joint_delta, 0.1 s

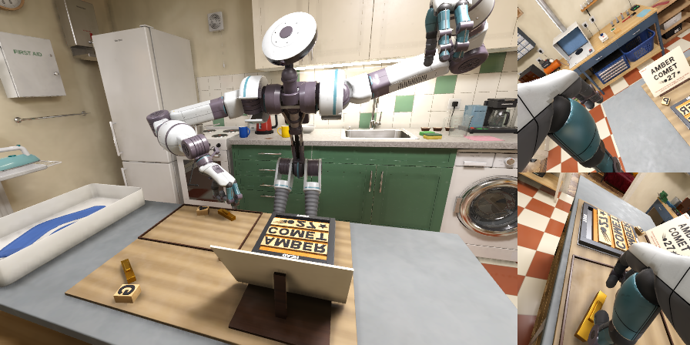R joints 90 68 -80 127 82 -48 -14, 535 -170 884, -1 1 -100, 36 93 0, 28, tips 25 25 133, 24 91 135, 8 55 93. L joints 42 105 18 117 101 -80 32, 534 450 1347, 0 0 -100, -100 0 0, 119, tips 21 14 152, 30 -130 154, 6 -130 154. Torso joints 448. Base. Camera 1287 231 1288, -90 -31 -32, -31 95 -5

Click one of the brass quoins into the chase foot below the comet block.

R493514485515421524601499t499500500i500500500m500500501 L498501499501499501500500 T501
